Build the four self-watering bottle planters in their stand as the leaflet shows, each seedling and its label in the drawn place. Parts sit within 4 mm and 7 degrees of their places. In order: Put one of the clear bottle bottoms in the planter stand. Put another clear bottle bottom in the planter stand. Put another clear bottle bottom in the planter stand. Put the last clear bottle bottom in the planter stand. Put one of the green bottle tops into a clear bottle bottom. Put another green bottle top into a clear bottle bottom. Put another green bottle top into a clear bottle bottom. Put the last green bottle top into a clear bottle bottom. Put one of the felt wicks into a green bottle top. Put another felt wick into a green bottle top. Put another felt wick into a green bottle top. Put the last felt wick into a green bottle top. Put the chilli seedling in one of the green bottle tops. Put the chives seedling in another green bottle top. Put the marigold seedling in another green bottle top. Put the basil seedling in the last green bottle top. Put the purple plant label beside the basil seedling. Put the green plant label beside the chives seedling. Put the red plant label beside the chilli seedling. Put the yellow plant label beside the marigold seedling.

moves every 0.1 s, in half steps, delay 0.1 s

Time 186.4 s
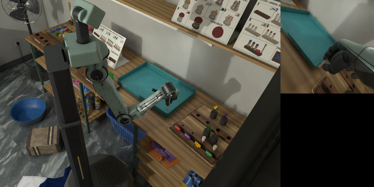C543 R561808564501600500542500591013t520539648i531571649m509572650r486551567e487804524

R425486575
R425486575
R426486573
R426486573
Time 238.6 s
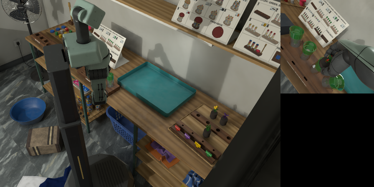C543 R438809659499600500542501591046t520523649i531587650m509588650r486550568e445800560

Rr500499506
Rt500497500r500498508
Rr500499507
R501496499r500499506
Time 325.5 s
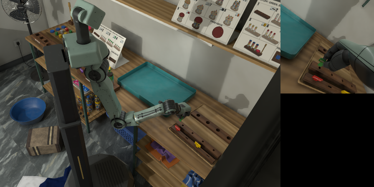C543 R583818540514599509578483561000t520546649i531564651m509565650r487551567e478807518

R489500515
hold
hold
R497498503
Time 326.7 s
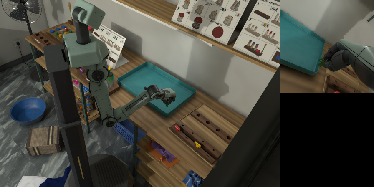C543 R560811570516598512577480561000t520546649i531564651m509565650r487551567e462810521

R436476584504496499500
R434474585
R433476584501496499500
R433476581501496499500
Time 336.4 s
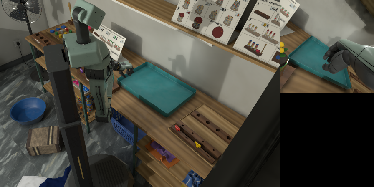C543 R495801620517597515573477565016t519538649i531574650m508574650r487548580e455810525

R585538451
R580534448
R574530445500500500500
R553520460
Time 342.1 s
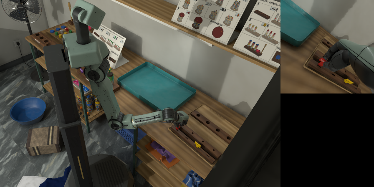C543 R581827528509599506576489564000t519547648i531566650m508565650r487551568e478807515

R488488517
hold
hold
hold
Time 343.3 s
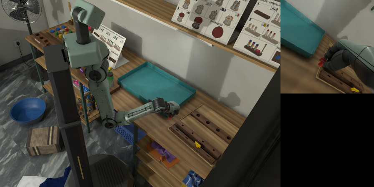C543 R565821548511599508575486565000t519547648i531566650m508565650r487552567e463809519

R439484581503500497500
R439484584504500496500
R439484584506498497500
R440484583504498499500
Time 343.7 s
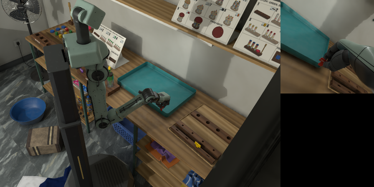C543 R551818566514599510574483565000t519547648i531566650m508565650r487552567e452810518

R440486580503500497500
R440490574504500496500
R439492567
R439492564504500499500
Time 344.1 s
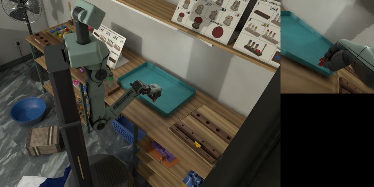C543 R537815583516598511574480564000t519547648i531566650m508565650r487552567e447810514

R440494561503500497500
R435496557503500497500
R434498553
R432500547504498499500
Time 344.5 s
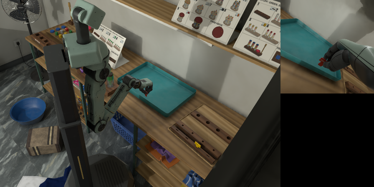C543 R525814594519597512574478563000t519547648i531566650m508565650r487552567e446809510

R429502544503498497500
R428502542503498497500
R426502538
R425504534503498500500
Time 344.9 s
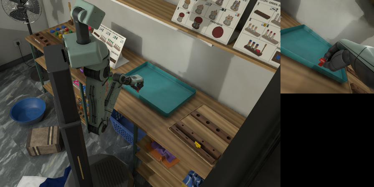C543 R507814605521597514573475564000t519547648i531566650m508565650r487552567e449809504

R422506531501496499500
R421506527501496499500
R418506524501498499500
R417508522501496499500
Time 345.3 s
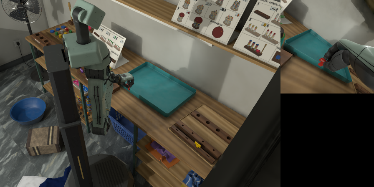C543 R489815611523596516571472564000t519547648i531566650m508565650r487552567e454809503

R416508521503496500500
R413510521503496500500
R409510522501496499500
R403510522501496499500
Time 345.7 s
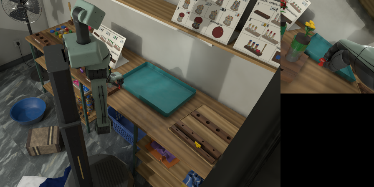C543 R469817616525595519569468565000t519547648i531566650m508565650r487552567e458809507

R400510521500494500500
R400512527500494500500i499496499m499494497
R402514533501496499500
R405514541501496499500
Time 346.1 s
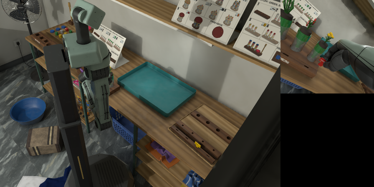C543 R447819621527594522566465567000t519547648i531566650m508565650r487552567e455810518

R409516552500496500500
R421516565500496500500
R432516574501498499500
R449514566501498499500
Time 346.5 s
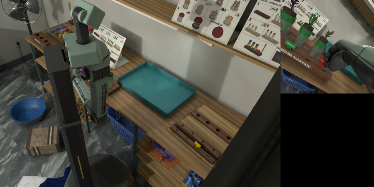C543 R429823635529593523564463567000t519547648i531566650m508565650r487552567e444808532

R465510551
R483506529
R497502511
hold
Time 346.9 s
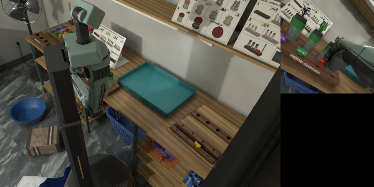C543 R423825642529593524563463568000t519547648i531566650m508565650r487552567e440807538

hold
hold
hold
hold
R501506499503498500500
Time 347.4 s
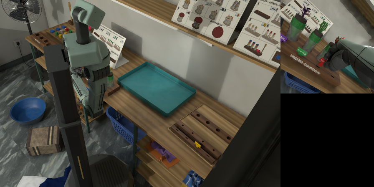C543 R424824642528593524563463568000t519547648i531566650m508565650r487552567e440807538

R503512500504496502500
R501512501
R500510500501498501500
R500510500
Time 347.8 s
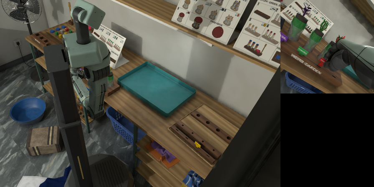C543 R424827642527593526562462568000t519547648i531566650m508565650r487552567e441807537

R500510500
R500508500
R500508500
hold
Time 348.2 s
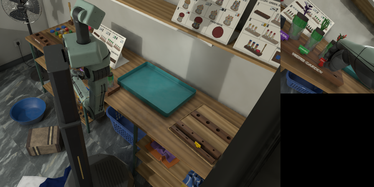C543 R424829642527593527562462569000t519547648i531566650m508565650r487552567e442808536

hold
hold
R506504503
R511510509
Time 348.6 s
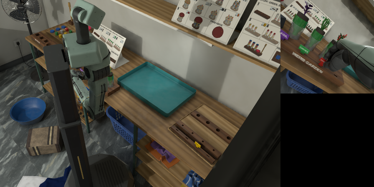C543 R424830643527593527562462569000t519547648i531566650m508565650r487552567e442808536

R511512509
R508514509
R505514506
R503510503t501507498i499496499m500496499
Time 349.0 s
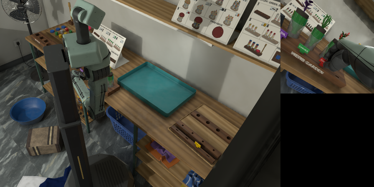C543 R426833645527593526562463569000t519547648i531566650m508565650r487552567e443808536

R501506501t500502499i500499499m500499499
Rt500499500i500500499m500500499
Ri500501500m500500499
Rt500499500m500501500
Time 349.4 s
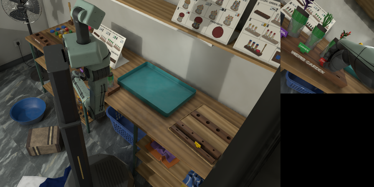C543 R426833645527593526562462569002t519545649i531567650m508566650r487552567e443808536

Rt500499500i500501500
Rt500497500i500503500m500503500
Rt500495500i500504500m500504500
Rt500497500m500504500r500499501
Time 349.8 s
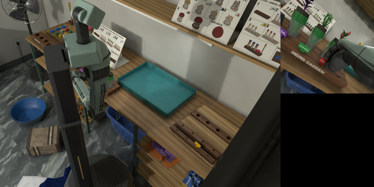C543 R426833645527593527562462569008t519542649i531570650m508569650r487552567e443808536

Rr500498506
Rr500496508
Rr500497508
Rr500499506
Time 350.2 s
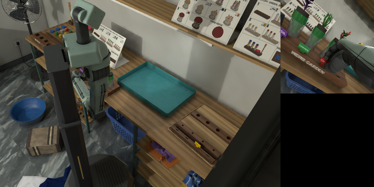C543 R426833645527593527562462569012t519541649i531572650m508571650r487548575e443808536

Rr500500504
Rr500500503
R499496499t500499500i500501500m500501500r500500502
R495478491t500498500i500502500m500502500
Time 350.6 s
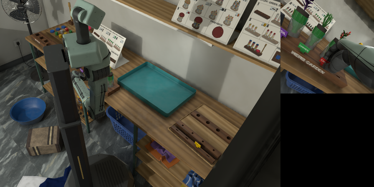C543 R426833645527593527562462569012t519541649i531572650m508572650r487548579e443808536

R489460480
R489458450499502501500
R500466424
R536474421497502503500
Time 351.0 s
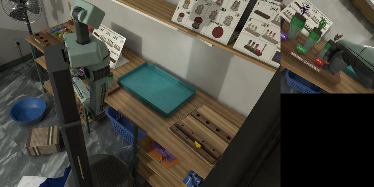C543 R424825637526593526563463568015t519539649i531573650m508573650r487548580e443808534

R572478434
R593482450496504501500
R601484462496504501500
R602486469496504501500
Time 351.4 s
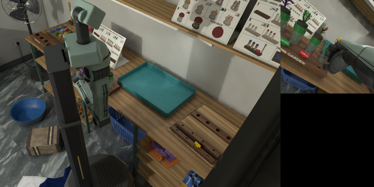C543 R440820623525594524565466568016t519539649i531574650m508573650r487548580e453810521

R602486472497504500500
R603486473499506501500
R604486474499506501500
R599488477
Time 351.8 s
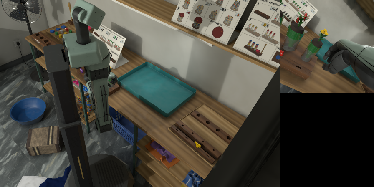C543 R466817616523595521568469567016t519539649i531574650m508573650r487548580e458809507

R593490480500504500500
R590490480499504501500
R586490478499504499500
R583492478499504499500
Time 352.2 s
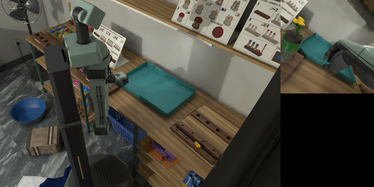C543 R486815612522596519570471566016t519539649i531574650m508573650r487548580e454808501

R580494478500504500500
R579494476500504500500
R578494472497504500500
R578494469
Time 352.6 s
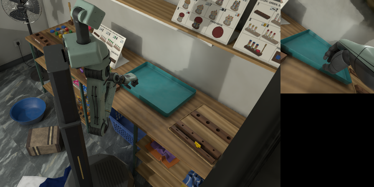C543 R504813606521596517571473565016t519539649i531574650m508573650r487548580e449808503

R576494468500502500500
R575496463499502501500
R574498462
R572498458497502500500
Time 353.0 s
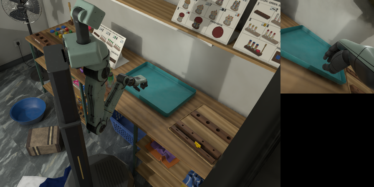C543 R520812598519597517572475564016t519539649i531574650m508573650r487548580e446809508

R573498455499504501500
R573500449
R573502443497502500500
R569502442
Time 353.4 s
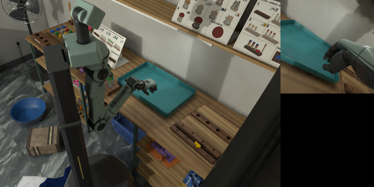C543 R537812587518597515573476564016t519539649i531574650m508573650r487548580e447810514

R548502458497500500500
hold
R501500499
R499498501
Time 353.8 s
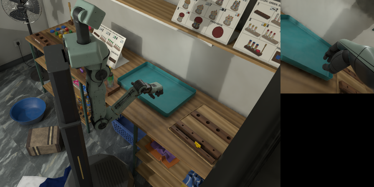C543 R543813582518597514573477564016t519539649i531574650m508573650r487548580e450810516

R500498500500502500500
R524502478
R553506448499500501500
R569506428497500503500
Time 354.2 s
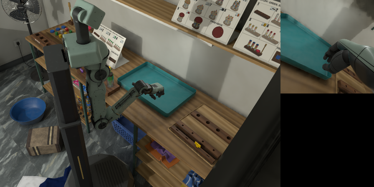C543 R549813576518597514574477564016t519539649i531574650m508573650r487548580e452810518

R571508421497500503500
R570510419497500503500
R567510419497500503500
R566510418497500503500
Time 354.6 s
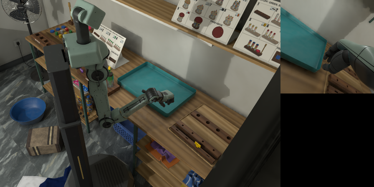C543 R564815559515598513574480565016t519539649i531574650m508573650r487548580e464809520

R564512416497500503500
R564512416
R563512415496500501500
R561512413
